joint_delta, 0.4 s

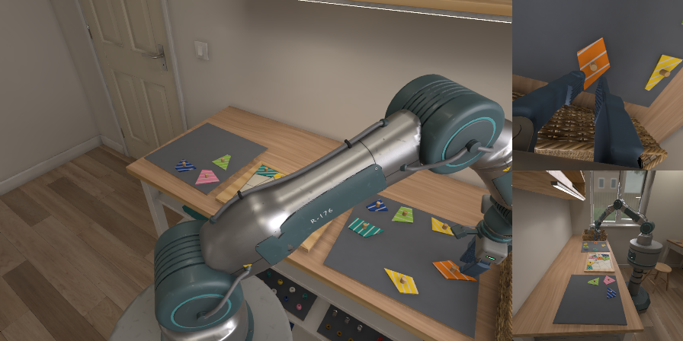R joints 52 54 80 11 40 35, 472 -519 899, 16 -2 -99, 98 -9 16, 22. Torso joints 243. Base. Camera -176 -191 1580, 72 30 -62, 38 -92 -1

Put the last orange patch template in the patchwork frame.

R493507519505474500500 B500500500
